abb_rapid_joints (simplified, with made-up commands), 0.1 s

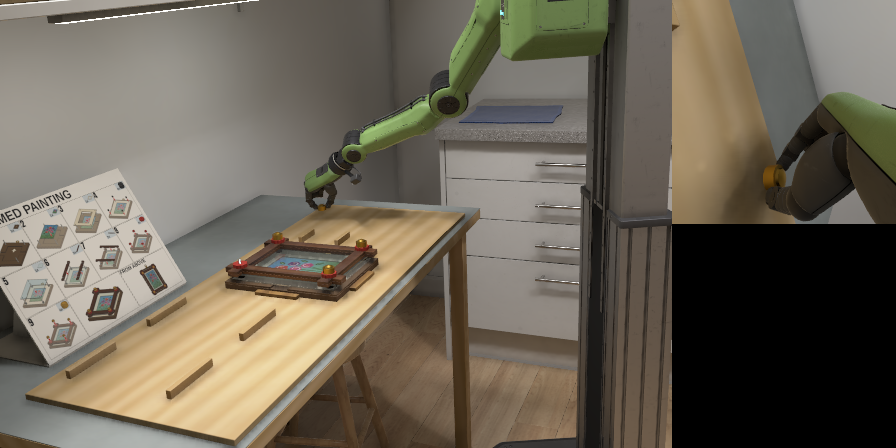R joints 20 27 43 -24 -9, 530 -522 48, -1 -52 -85, 100 -3 0, 8, tips 15 30 124, 16 63 125, 6 44 68, -10 40 60. Torso joints 887. Base. Camera 442 1563 648, 2 -95 -30, -100 0 -7
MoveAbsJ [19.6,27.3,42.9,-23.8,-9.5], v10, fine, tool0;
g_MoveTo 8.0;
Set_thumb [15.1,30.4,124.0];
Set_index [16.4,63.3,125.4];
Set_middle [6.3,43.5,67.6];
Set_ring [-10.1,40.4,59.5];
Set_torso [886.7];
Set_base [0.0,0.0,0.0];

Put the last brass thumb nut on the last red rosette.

MoveAbsJ [14.0,30.5,52.6,-30.6,-2.9], v400, fine, tool0;
g_MoveTo 0.0;
Set_thumb [16.5,44.2,120.0];
Set_index [17.9,49.9,121.3];
Set_middle [6.3,43.5,65.3];
Set_ring [-10.2,40.8,58.4];
Set_base [-0.1,0.0,0.0];
